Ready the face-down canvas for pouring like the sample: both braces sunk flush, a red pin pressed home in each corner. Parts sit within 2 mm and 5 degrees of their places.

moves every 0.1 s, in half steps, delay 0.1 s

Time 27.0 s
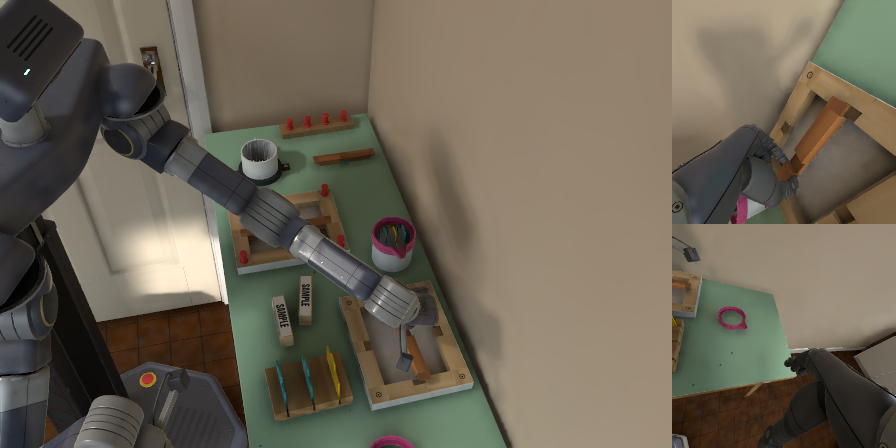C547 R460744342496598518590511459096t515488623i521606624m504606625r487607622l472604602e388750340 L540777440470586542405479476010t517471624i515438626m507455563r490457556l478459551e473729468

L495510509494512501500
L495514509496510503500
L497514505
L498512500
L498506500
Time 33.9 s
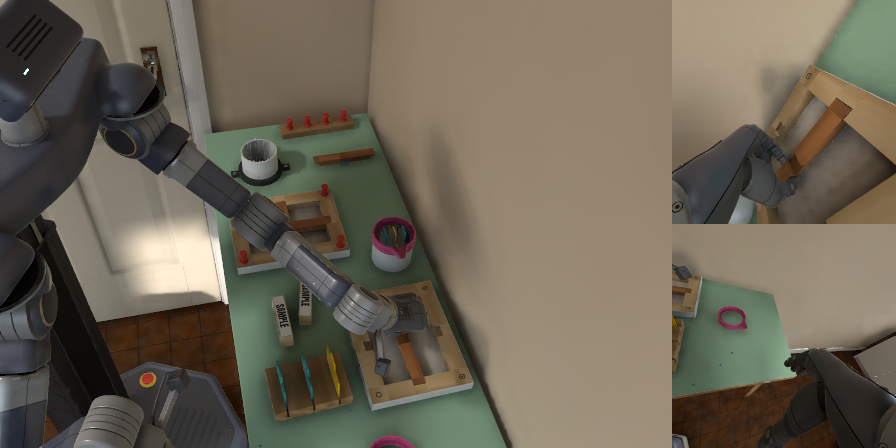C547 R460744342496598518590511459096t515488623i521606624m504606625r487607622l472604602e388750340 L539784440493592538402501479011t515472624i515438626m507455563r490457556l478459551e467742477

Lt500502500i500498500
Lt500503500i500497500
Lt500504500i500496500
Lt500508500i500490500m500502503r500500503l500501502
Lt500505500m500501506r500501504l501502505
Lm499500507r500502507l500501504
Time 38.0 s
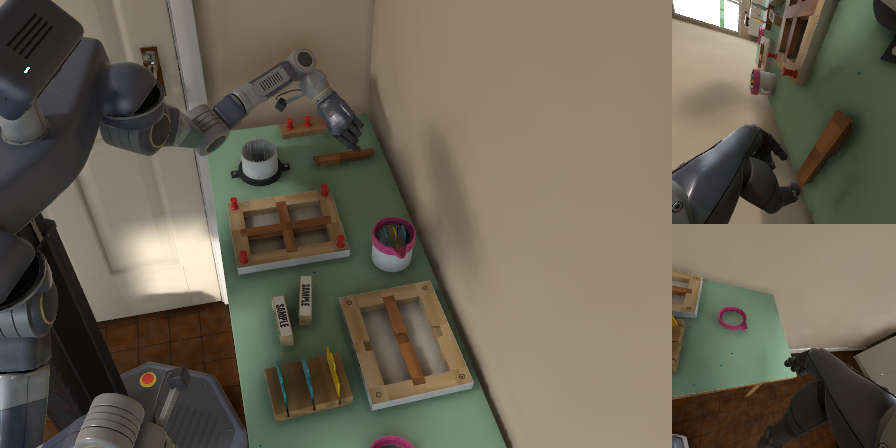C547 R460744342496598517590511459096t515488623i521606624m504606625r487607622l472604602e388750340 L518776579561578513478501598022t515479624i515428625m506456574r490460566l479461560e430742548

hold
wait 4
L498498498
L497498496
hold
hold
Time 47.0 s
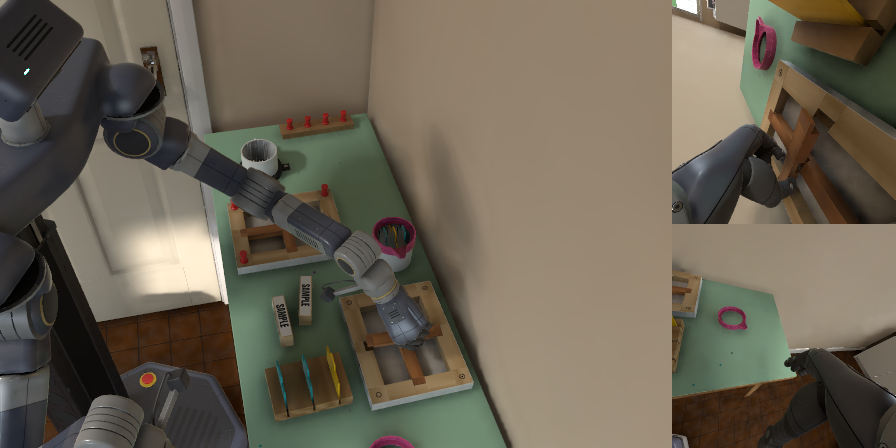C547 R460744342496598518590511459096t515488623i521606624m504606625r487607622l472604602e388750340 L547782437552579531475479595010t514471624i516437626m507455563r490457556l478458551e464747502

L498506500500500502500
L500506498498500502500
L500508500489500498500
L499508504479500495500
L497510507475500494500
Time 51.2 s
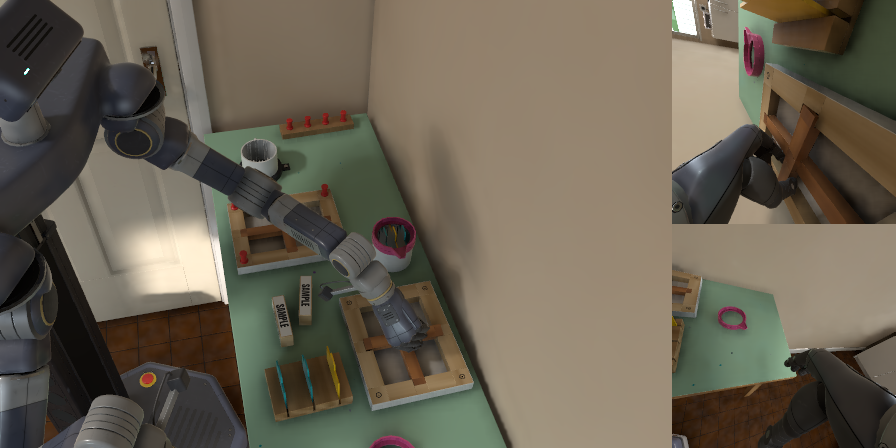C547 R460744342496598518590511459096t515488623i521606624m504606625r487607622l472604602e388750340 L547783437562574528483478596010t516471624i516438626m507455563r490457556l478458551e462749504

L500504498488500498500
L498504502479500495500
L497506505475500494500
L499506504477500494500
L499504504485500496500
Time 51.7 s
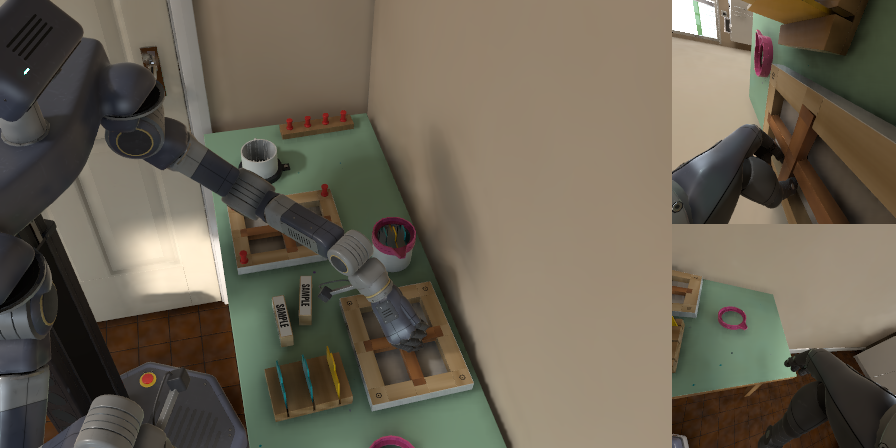C547 R460744342496598518590511459096t515488623i521606624m504606625r487607622l472604602e388750340 L547784436564575518483492598010t516472624i516438626m507455563r490457556l478458551e457753506

L498504502494500499500
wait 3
L498500502t500491498i501509497
Lt500497499i500503499
Lt500501500i500499500
Lt500502500i500498500
Lt500503500i500497500
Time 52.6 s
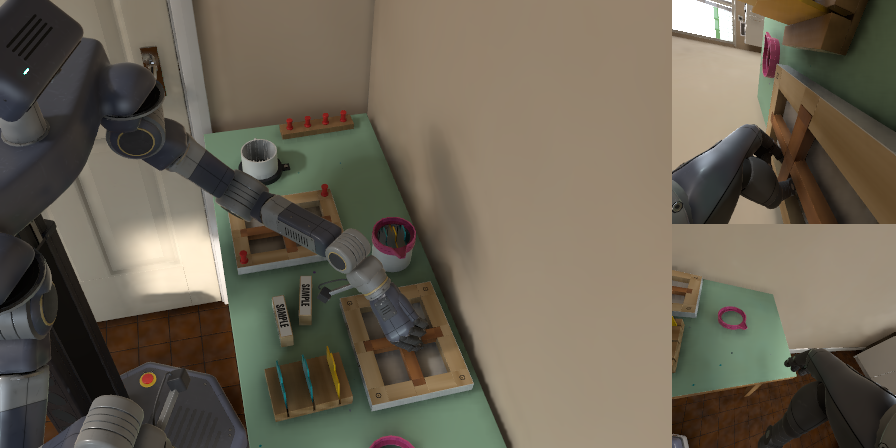C547 R460744342496598518590511459096t515488623i521606624m504606625r487607622l472604602e388750340 L547785436565575512482499598012t515473624i515436626m507455563r490457556l478458551e454754507

Lt500504500i500496500
L500498500t500508500i500489500m500502503r500502504l500501501
Lt500506500i500488499m500501503r500501503l501502505
L498498500i500490499m500502508r500502507l500501504
Li500498500m500501507l500501503
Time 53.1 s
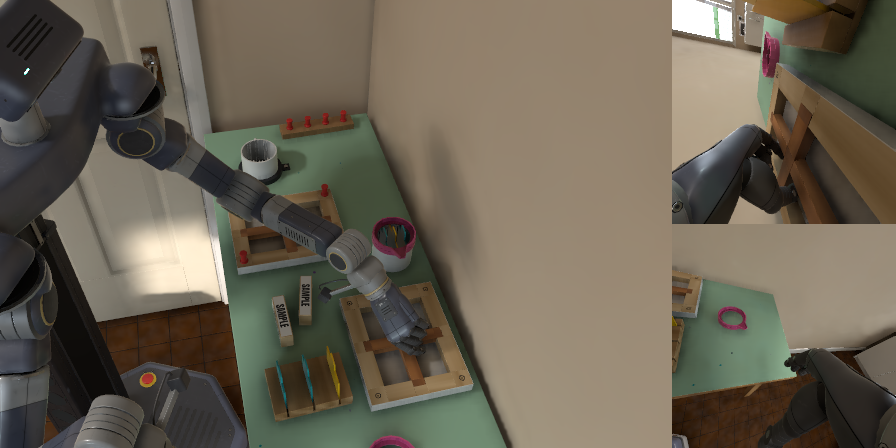C547 R460744342496598518590511459096t515488623i521606624m504606625r487607622l472604602e388750340 L547785436565575512482499598025t515480624i515424625m507456566r490459559l478460554e455754507

L498494502i500502500m500500506r500500504l500500502
L498478502m500499503r500500502
L497456505t500496500i500503500m500499502r500500503l501501504
L489440522498492500500i500504500
L481432544498484500500t500496500
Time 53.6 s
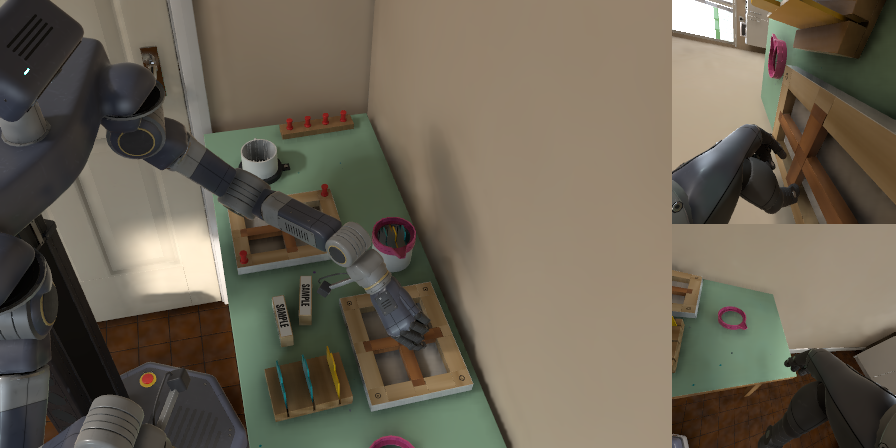C547 R460744342496598518590511459096t515488623i521606624m504606625r487607622l472604602e388750340 L547778437565575513482499598023t515479624i515426625m507456574r490460566l479461558e455753508

L472432565500480502500t500497500i500504500e484504525
L466438578500478502500t500497500i500504500e478506528
L463448587500478502500i500502500r500500499l500499499
L462456591500478502500t501493499i501506499m500500498r500500497l500499498
L460464595498478502500t500499500i500501500m499500500r500500499l500499500
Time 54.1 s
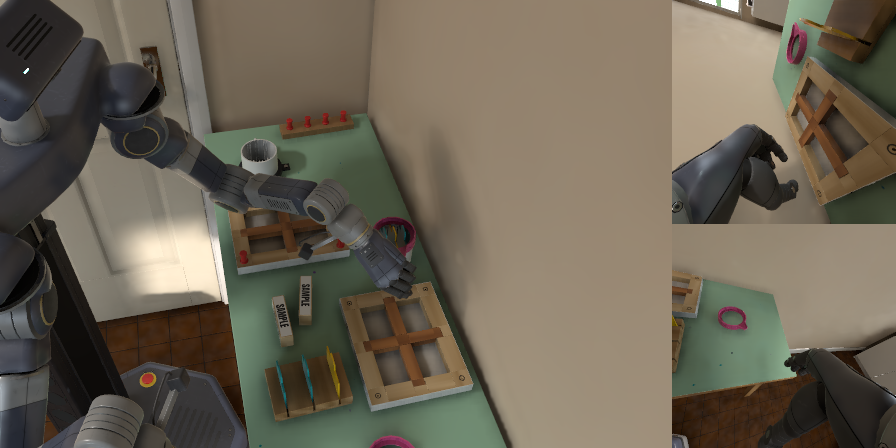C547 R460744342496598518590511459096t515488623i521606624m504606625r487607622l472604602e388750340 L538762457560576524463499593016t515475624i515431625m507456574r490459566l479461559e449756514

L459470598498478502500t500496499i500505499m499500500l501500500
L459476598500478502500t499503501i499499501m500500502r500500502l500500501
L459480598501478504500m500500501r500500501
L459482600501478504500
L457486600500478502500t500501500
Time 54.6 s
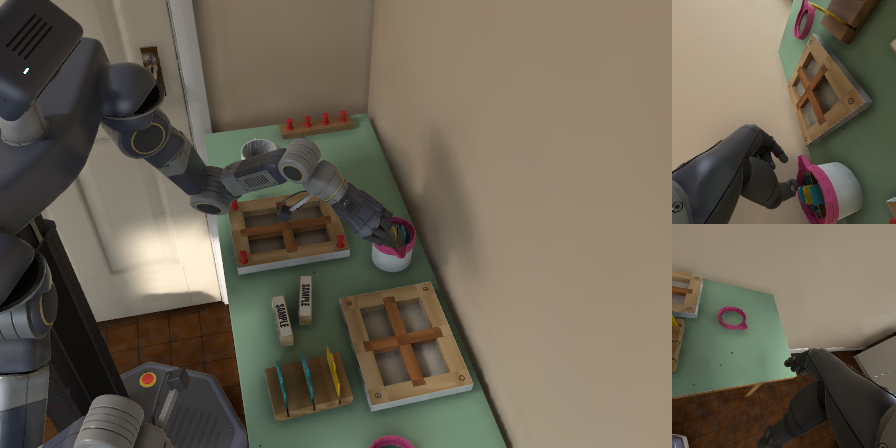C547 R460744342496598518590511459096t515488623i521606624m504606625r487607622l472604602e388750340 L527755484553578535445500584015t515474625i515432626m506457574r490460566l478461559e437761517

L457490600498476502500
L457490600498476502500
L459492600500478502500e466508501
L459496600500478502500e468506503
L459498600498478502500
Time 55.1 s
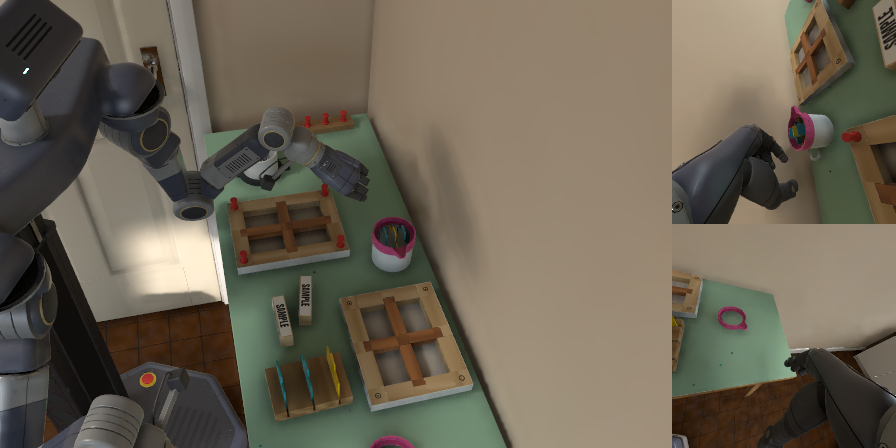C547 R460744342496598517590511459096t515488623i521606624m504606625r487607622l472604602e388750340 L514752514542579545427500568015t515475624i515432626m506457574r490460566l478461559e423765517

L459500600498478502500
L457502600498478502500
L457502598498478500500
L459506598500478500500
L459508600500478502500
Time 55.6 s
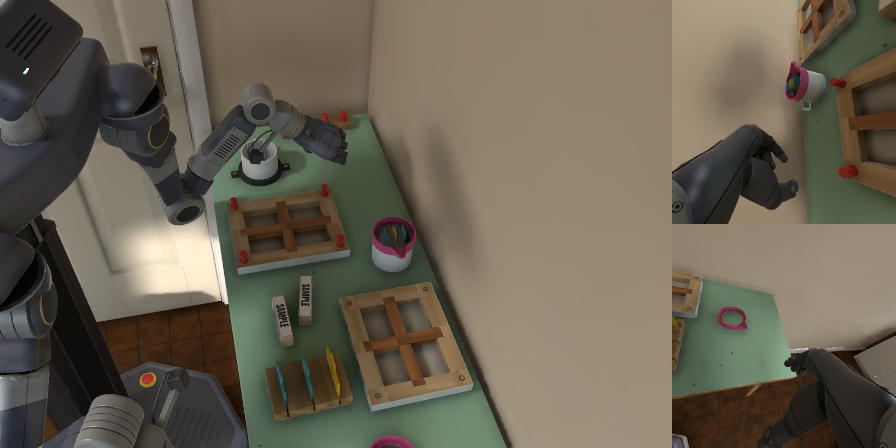C547 R460744342496598517590511459096t515488623i521606624m504606625r487607622l472604602e388750340 L502753542532580551415500552015t515475624i515432626m506457574r490460566l478461559e417766515

L459510600498478502500
L459510600498478500500
L459512600498478500500
L459516598498478502500
L459520598500478500500
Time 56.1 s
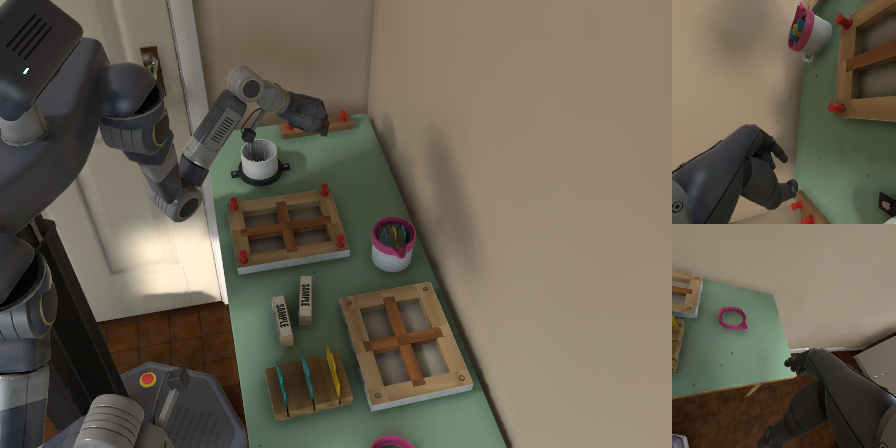C547 R460744342496598517590511459096t515488623i521606624m504606625r487607622l472604602e388750340 L492756567521581554406500535015t515475624i515432626m506457574r490460566l478461559e415765517

L459522598500478500500e501496508
L458526596498478500500e513496506
L460532591498478500500
L463540587500478500500
L468544578500480500500
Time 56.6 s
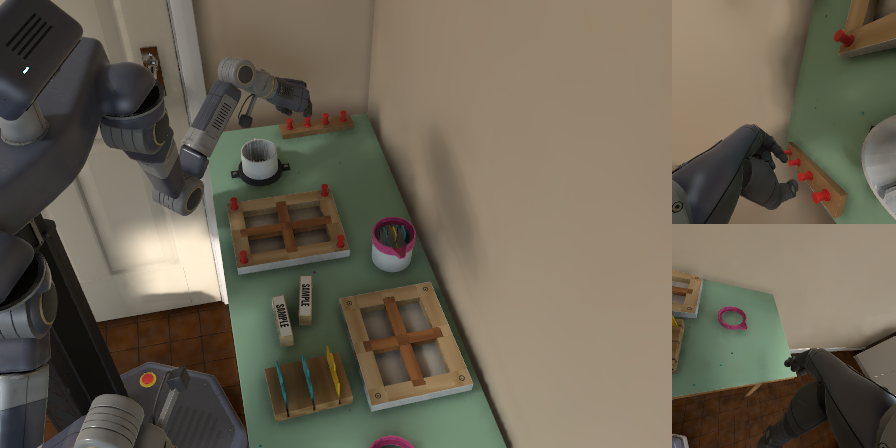C547 R460744342496598517590511459096t515488623i521606624m504606625r487607622l472604602e388750340 L481764593508582556401500515015t515475624i515432626m506457574r490460566l478461559e416764520

L478542550500488500500
L488534524500494500500
L495520507500496500500
L498508500
hold
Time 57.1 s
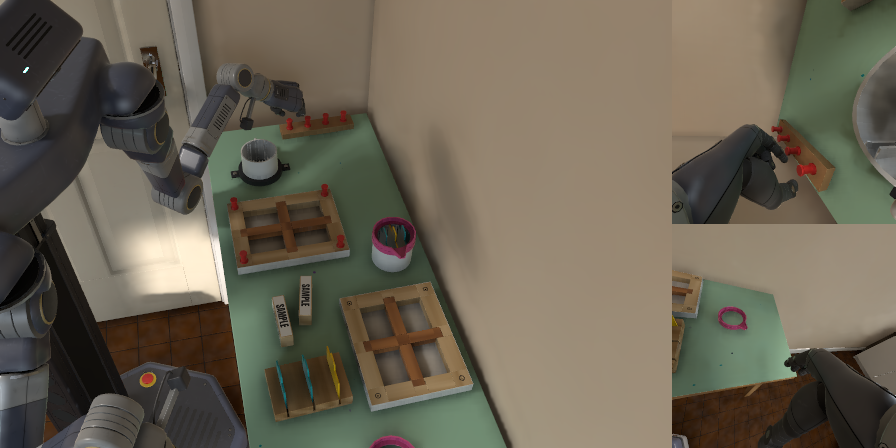C547 R460744342496598517590511459096t515488623i521606624m504606625r487607622l472604602e388750340 L477773603503583556400500506015t515475624i515432626m506457574r490460566l478461559e416764521

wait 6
L498500498
hold
hold
hold
L496514499502500500500
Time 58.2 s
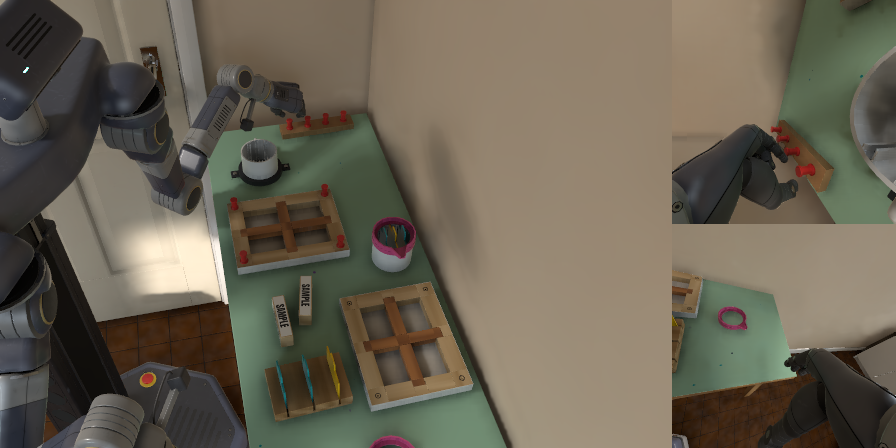C547 R460744342496598517590511459096t515488623i521606624m504606625r487607622l472604602e388750340 L477773603503583556400500506015t515475624i515432626m506457574r490460566l478461559e416764520

L493530497
L494534499e506508477
L496532501
L500520500
hold
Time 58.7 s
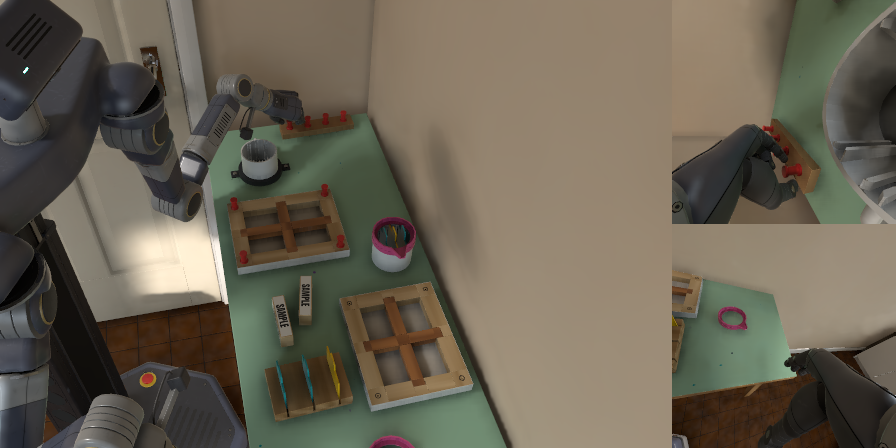C547 R460744342496598517590511459096t515488623i521606624m504606625r487607622l472604602e388750340 L476780603503582557400500506015t515475624i515432626m506457574r490460566l478461559e416766516

hold
Lt500495500i500505500
Li500506500
Lt500495500i500507500
Lt500496500i501507500
Lt500496500i501507500
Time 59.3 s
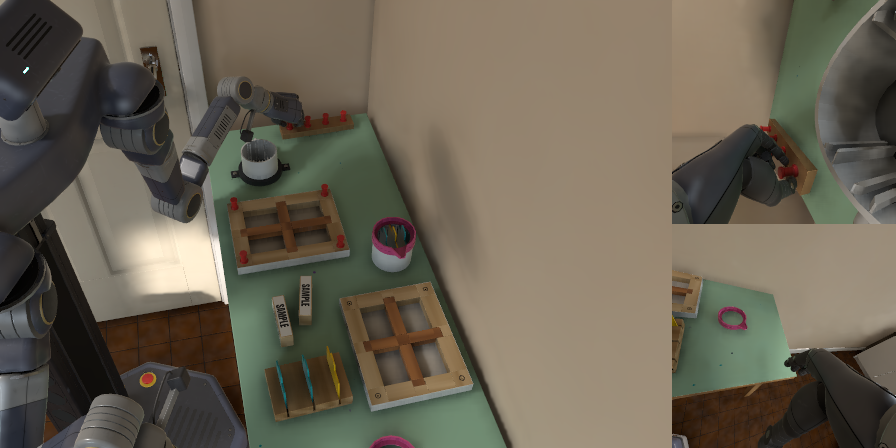C547 R460744342496598517590511459096t515488623i521606624m504606625r487607622l472604602e388750340 L476781603503582557400500506008t515470624i515437626m506457574r490460566l478461559e416766515

Lt500496500i501507500
Li500504500
Lt500496499i501506498
Lt501491497i502509496m500500497r500500497l501500498
Lt501488496i502512495
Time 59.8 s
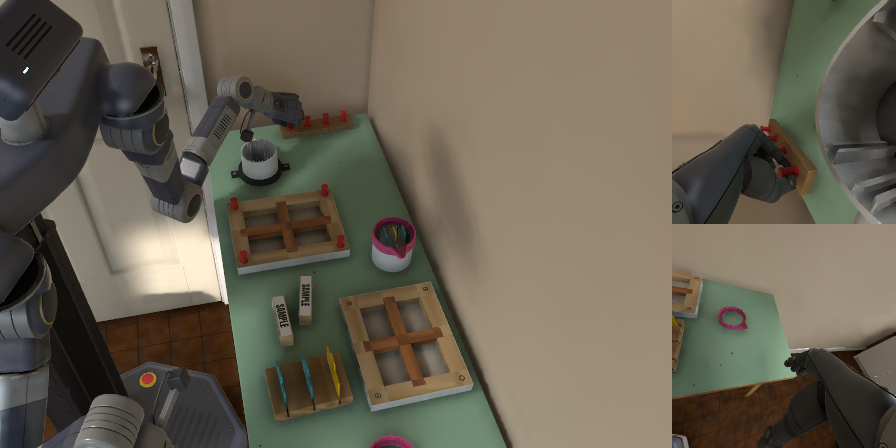C547 R460744342496598517590511459096t515488623i521606624m504606625r487607622l472604602e388750340 L476781603503582557400500506003t515468625i516443627m506456574r490460566l478461559e416766515

L498496500m500500497r500500497l501500497
L498478498t501487496i502512496m500500497r500500497
L499460494m500500497r500500497l500500498
L505456467500504500500m500500497r500500497l500500498
L514460437500508500500
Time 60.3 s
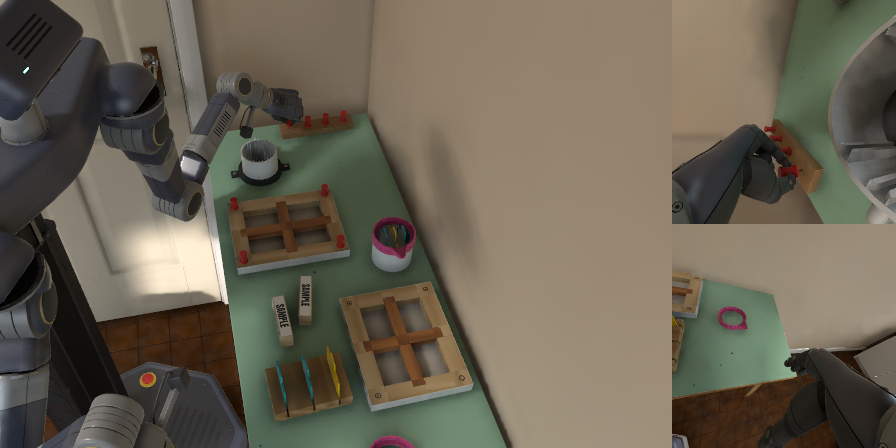C547 R460744342496598517590511459096t515488623i521606624m504606625r487607622l472604602e388750340 L476777602503582557400500506001t515466624i517444626m506456569r490460561l479460556e417765517

L519468414500510500500m500500497r500499497l500499498
L521474402500512500500
L522480397498512498500t502488496m500500497r500499497l500499498
L523482399498510498500
L525484399500512500500m500499498r499499498l500499498
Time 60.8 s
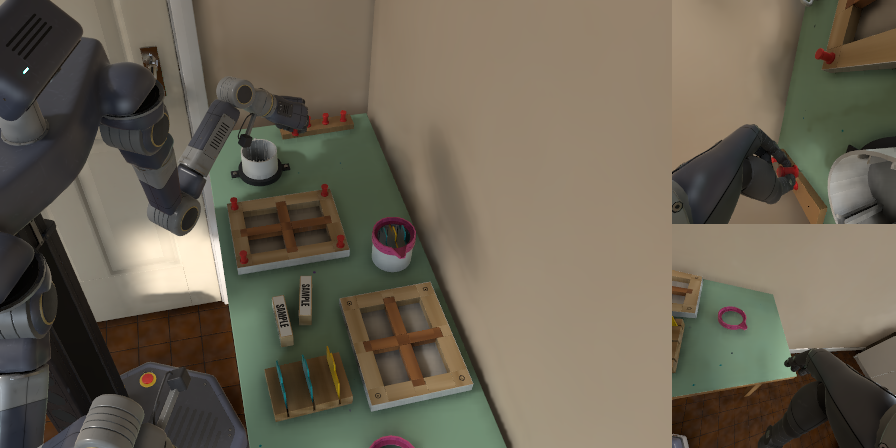C547 R460744342496598517590511459096t515488623i521606624m504606625r487607622l472604602e388750340 L482768579509582556401501515001t515466624i517444626m506456566r490459558l479459553e415768507

L525486399500512500500
L524490397498512500500
L522490397498512500500
L523490399500512500500
L523492399500512498500t503489497m500500499r500499500
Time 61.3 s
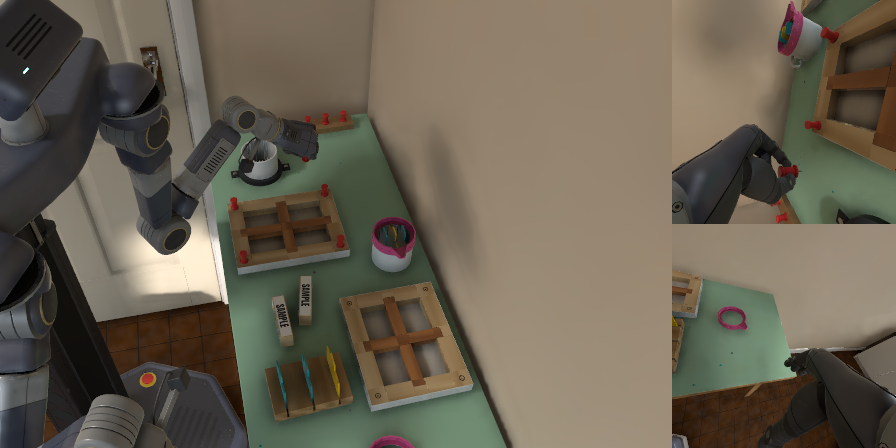C547 R460744342496598517590511459096t515488623i521606624m504606625r487607622l472604602e388750340 L489765550515582555403501526002t515466624i517444626m506455564r490458556l478458551e411769495

L525494399498512498500
L525496399498512500500
L524496397500512500500
L524498397500512498500
L523498399498512498500
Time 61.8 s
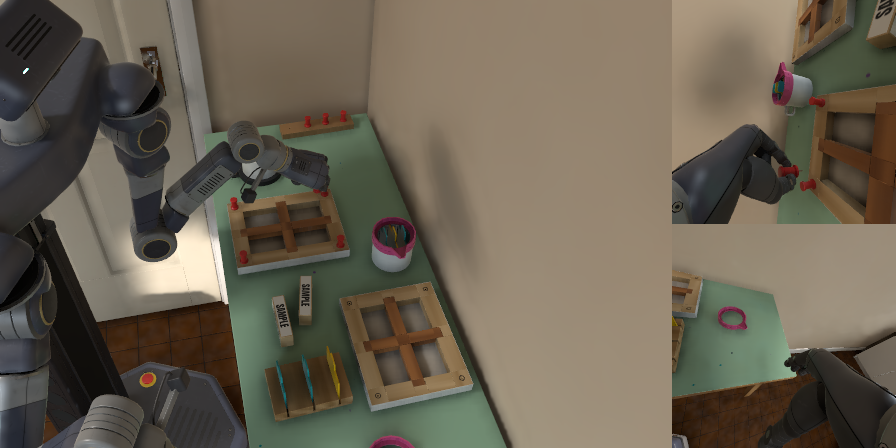C547 R460744342496598517590511459096t515488623i521606624m504606625r487607622l472604602e388750340 L496763521522582553407501537002t516467624i517444626m506455563r490457556l478458551e406769491

L523500399498512500500
L525502399500512500500
L525504399500512498500
L525506399498512498500e548498535
L525510399498512500500
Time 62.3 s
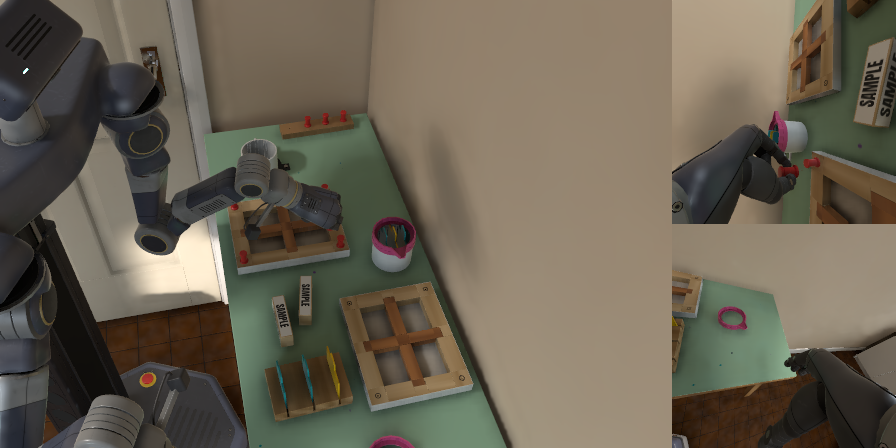C547 R460744342496598517590511459096t515488623i521606624m504606625r487607622l472604602e388750340 L504764492528582550412502547002t516467624i517444626m506455563r490457556l478458551e410769497

L523514401500510500500
L523518399500512500500
L522524405498512498500
L519530416498510498500
L512532446498508500500
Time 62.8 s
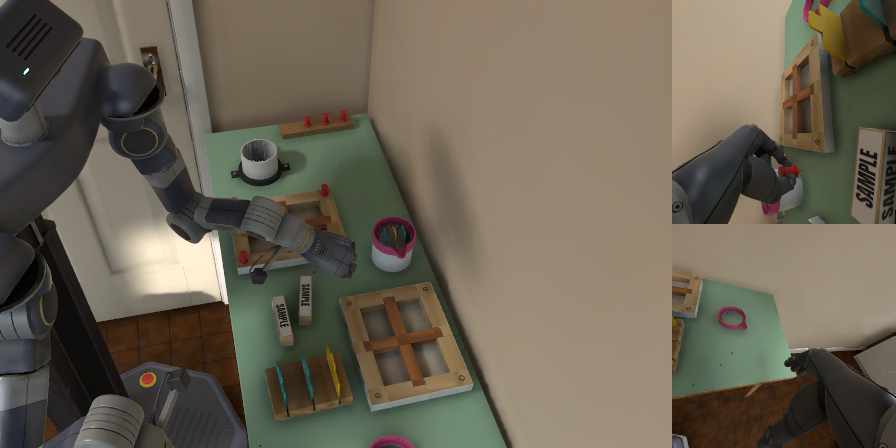C547 R460744342496598517590511459096t515488623i521606624m504606625r487607622l472604602e388750340 L511768464533582546417502556002t516467624i517444626m506455563r490457556l478458551e428767503

L504530475
L501520492
L498508500
L498502502
hold
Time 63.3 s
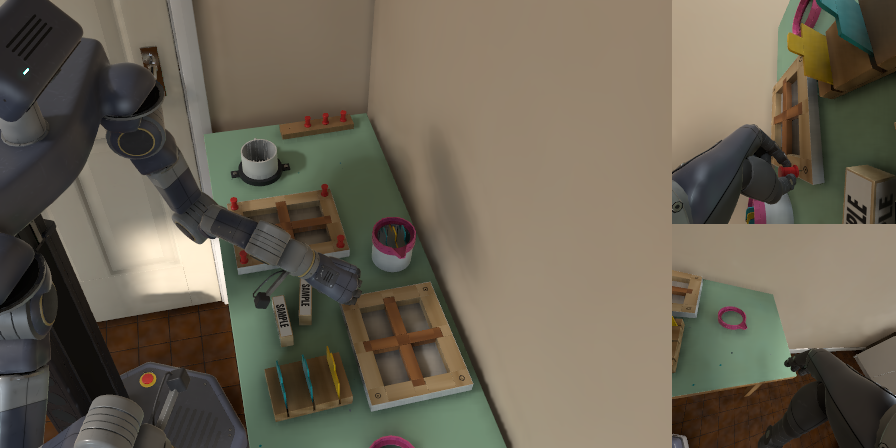C547 R460744342496598517590511459096t515488623i521606624m504606625r487607622l472604602e388750340 L513775456535582545419502559002t516467624i517444626m506455563r490457556l478458551e430767502

Lt503488497
hold
hold
hold
hold
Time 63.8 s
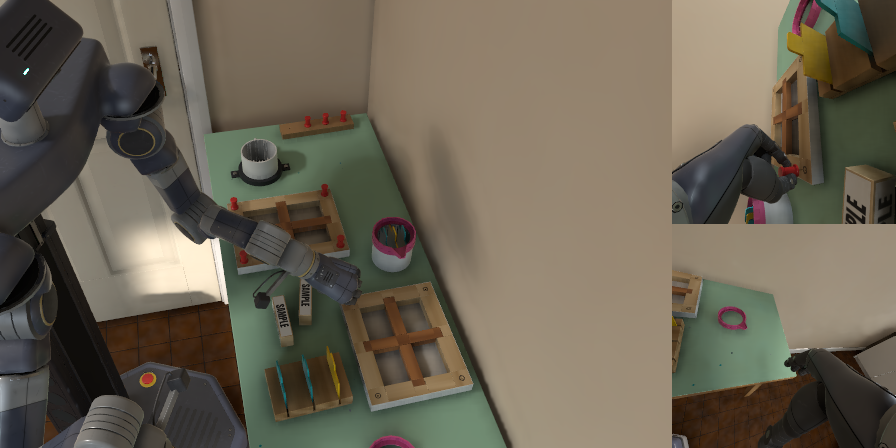C547 R460744342496598518590511459096t515488623i521606624m504606625r487607622l472604602e388750340 L513775456535582545419502559002t517467625i517444626m506455563r490457556l478458551e430767502

L499498504
hold
hold
L498500502
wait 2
L500500500504500501500
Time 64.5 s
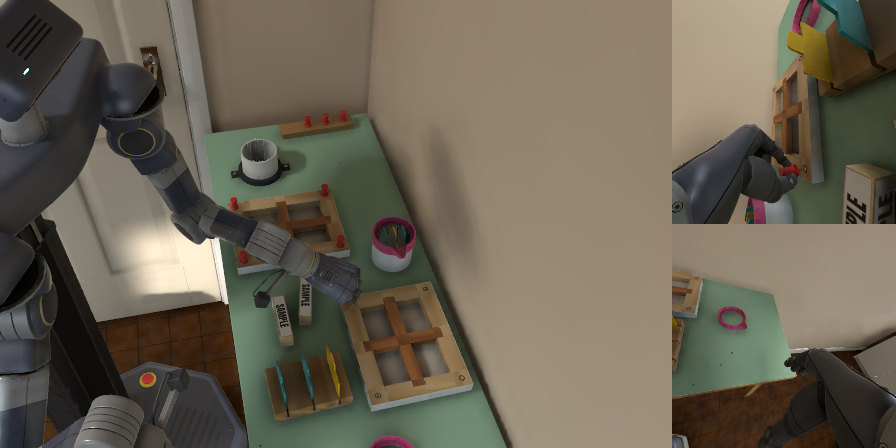C547 R460744342496598518590511459096t515488623i521606624m504606625r487607622l472604602e388750340 L513775456535582545419502559002t517467625i517444626m506455563r490457556l478458551e429767502

L502502500507500503500
L502504500
L500506502
L500506502
L501506504
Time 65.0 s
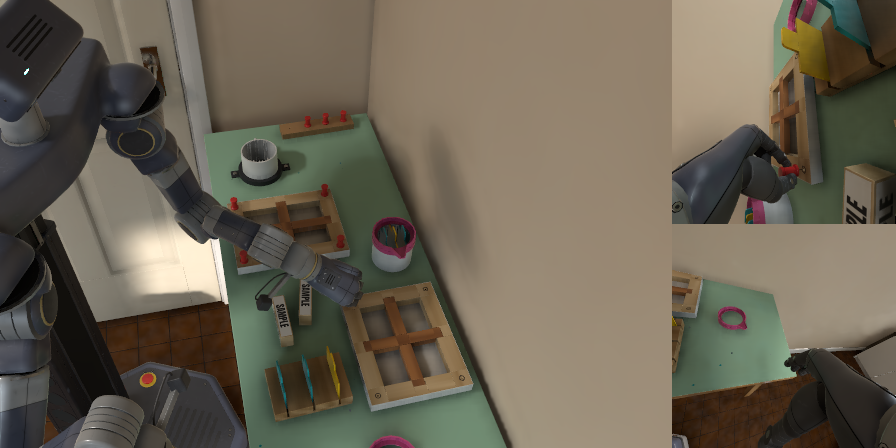C547 R460744342496598518590511459096t515488623i521606624m504606625r487607622l472604602e388750340 L513776456534582547419499559002t517467625i517444626m506455563r490457556l478458551e431766502

L500506502t500488496
L498508502
hold
hold
hold
